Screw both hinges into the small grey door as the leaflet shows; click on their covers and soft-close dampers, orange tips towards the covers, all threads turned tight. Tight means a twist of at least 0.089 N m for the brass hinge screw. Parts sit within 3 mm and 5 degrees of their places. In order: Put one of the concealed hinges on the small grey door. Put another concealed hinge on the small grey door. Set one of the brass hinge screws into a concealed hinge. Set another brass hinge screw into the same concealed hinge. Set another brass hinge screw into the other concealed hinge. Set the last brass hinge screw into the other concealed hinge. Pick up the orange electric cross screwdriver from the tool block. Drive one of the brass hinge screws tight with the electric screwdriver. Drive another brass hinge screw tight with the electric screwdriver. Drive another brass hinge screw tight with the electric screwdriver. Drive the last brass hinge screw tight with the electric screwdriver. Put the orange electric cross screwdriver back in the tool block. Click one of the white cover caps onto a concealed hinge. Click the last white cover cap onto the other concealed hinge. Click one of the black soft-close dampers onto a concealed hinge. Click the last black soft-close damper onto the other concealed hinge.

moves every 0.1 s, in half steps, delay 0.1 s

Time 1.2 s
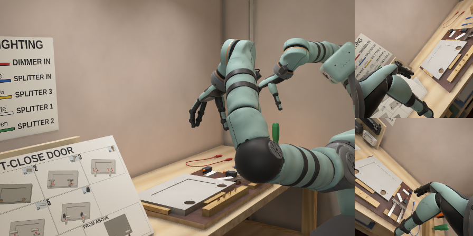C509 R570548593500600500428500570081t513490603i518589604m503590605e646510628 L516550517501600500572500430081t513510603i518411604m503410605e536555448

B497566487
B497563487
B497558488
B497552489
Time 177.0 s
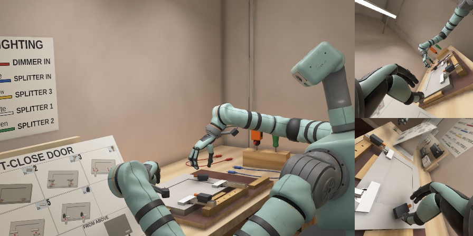C509 R520603620500600500415500447036t512515604i518564606m503563605e609577640 L481590522512577563485564425022t513478604i518444605m504443606e515616442

R502498499500422500500
R502498499500430500500
R502496499500438500500
R503496498502444499500
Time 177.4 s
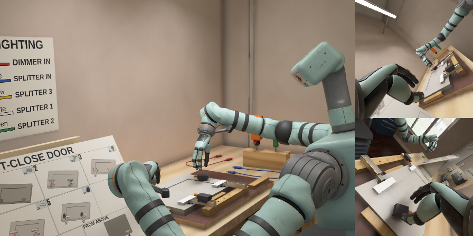C509 R520604620500600499455499411036t512515604i518564606m503563605e598577634 L481591522512577563485564425022t513478604i518444605m504443606e515616442

R503498498503454500500
R502498499501464502500
R503496500502472499500
R504496499502480499500
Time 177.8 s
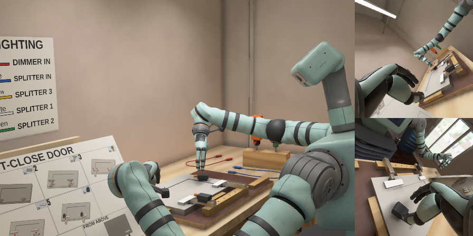C509 R520604620499600499481499402036t512515604i518564606m503563605e592575630 L481591521512577563485564425022t513478604i518444605m504443606e515616442

hold
hold
hold
hold
R506512501500500500500
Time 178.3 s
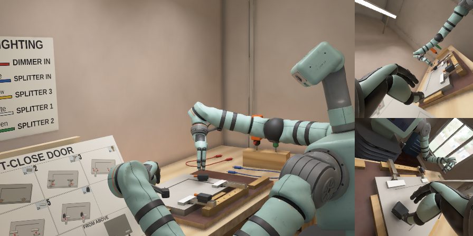C509 R520604620500600500487500401036t512515604i518564606m503563605e589574628 L481590522512577563485564425022t513478604i518444605m504443606e515617442

R506528501
R504532502
R504528502500498500500
R506520501
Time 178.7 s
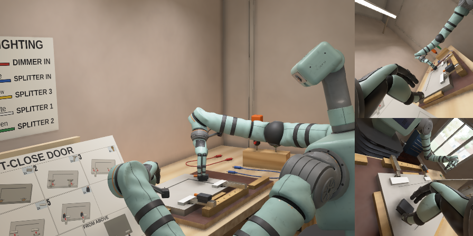C509 R520610620500600500488500401036t512515604i518564606m503563605e590577628 L481591522512577563485564425022t513478604i518444605m504443606e515617442

R504512499
R504506499
hold
hold
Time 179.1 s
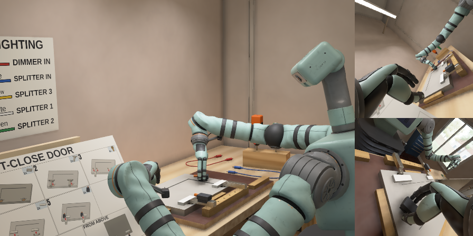C509 R520613620500600500488500401036t512515604i518564606m503563605e590579628 L481590521512577563485564425022t513478604i518444605m504443606e515616442

hold
Rt500505500i500494499m500495500
hold
Rt500505500i500494500
Rt500504500i500496500m500495500
Rt500504500i500496500
